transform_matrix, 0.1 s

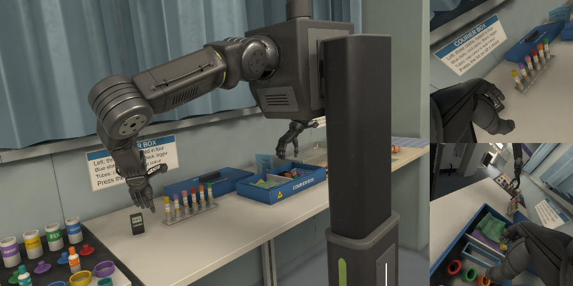R 353 -326 132, 1 4 -100, 23 97 4, 56, tips 13 5 105, 18 73 106, 3 73 105, -11 74 102, -23 75 92. L 403 326 113, -5 -18 -98, -94 33 -2, 41, tips 13 -13 105, 18 -66 105, 3 -68 105, -11 -68 103, -23 -69 92. Base. Camera -464 762 473, 76 -63 -19, -65 -75 -10
right matrix: -0.973 0.230 0.010 0.353 0.230 0.972 0.037 -0.326 -0.001 0.038 -0.999 0.132; gripper: 0.056; thumb: 0.013 0.005 0.105; index: 0.018 0.073 0.106; middle: 0.003 0.073 0.105; ring: -0.011 0.074 0.102; little: -0.023 0.075 0.092
left matrix: -0.326 -0.944 -0.045 0.403 -0.926 0.329 -0.184 0.326 0.189 -0.018 -0.982 0.113; gripper: 0.041; thumb: 0.013 -0.013 0.105; index: 0.018 -0.066 0.105; middle: 0.003 -0.068 0.105; ring: -0.011 -0.068 0.103; little: -0.023 -0.069 0.092
base: 0.000 0.000 0.000

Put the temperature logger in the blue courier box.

right matrix: -0.973 0.230 0.010 0.353 0.230 0.972 0.038 -0.326 -0.001 0.039 -0.999 0.132; index: 0.018 0.074 0.106; middle: 0.003 0.074 0.105; ring: -0.011 0.075 0.102; little: -0.024 0.076 0.092
left matrix: -0.291 -0.953 -0.086 0.451 -0.910 0.304 -0.281 0.334 0.294 -0.004 -0.956 0.120; gripper: 0.034; thumb: 0.013 -0.019 0.104; index: 0.018 -0.063 0.105; middle: 0.003 -0.065 0.105; ring: -0.011 -0.066 0.103; little: -0.023 -0.067 0.092
